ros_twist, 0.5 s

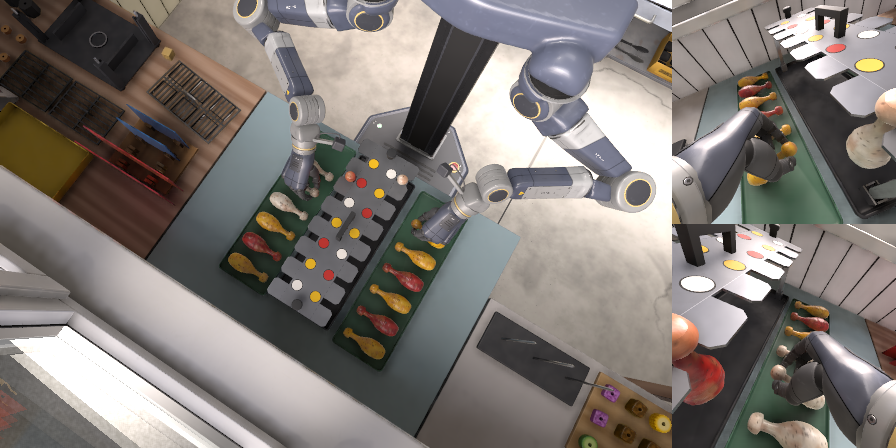R 462 -145 52, 1 31 -95, 100 -3 0, 9, tips 15 30 124, 15 63 125, 6 44 67, -10 40 59, -21 40 54. L 398 142 64, 0 -35 -94, -100 1 0, 9, tips 15 -29 124, 15 -62 126, 7 -44 68, -10 -40 60, -21 -41 54. Base. Camera 706 85 1135, -18 -12 -98, -52 85 0

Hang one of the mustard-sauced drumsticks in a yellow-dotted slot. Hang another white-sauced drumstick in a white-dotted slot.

right_twist: {linear: {x: 0.000, y: -0.014, z: 0.128}, angular: {x: 0.00, y: 0.00, z: 0.00}}
right_gripper: {position: 0.000}
right_thumb: {thumb_x: 0.000, thumb_y: 0.000, thumb_z: 0.000}
right_index: {index_x: 0.000, index_y: 0.000, index_z: 0.000}
right_middle: {middle_x: 0.000, middle_y: 0.000, middle_z: 0.000}
right_ring: {ring_x: -0.002, ring_y: 0.005, ring_z: -0.004}
right_little: {little_x: 0.000, little_y: 0.000, little_z: 0.000}
left_twist: {linear: {x: 0.015, y: 0.011, z: 0.226}, angular: {x: -0.17, y: 0.02, z: 0.01}}
left_gripper: {position: 0.000}
left_thumb: {thumb_x: 0.000, thumb_y: 0.000, thumb_z: 0.000}
left_index: {index_x: 0.000, index_y: 0.002, index_z: 0.001}
left_middle: {middle_x: 0.000, middle_y: 0.000, middle_z: -0.005}
left_ring: {ring_x: 0.000, ring_y: -0.002, ring_z: -0.002}
left_little: {little_x: -0.001, little_y: -0.001, little_z: -0.002}
cmd_vel: {linear: {x: 0.000, y: 0.000}, angular: {z: 0.000}}
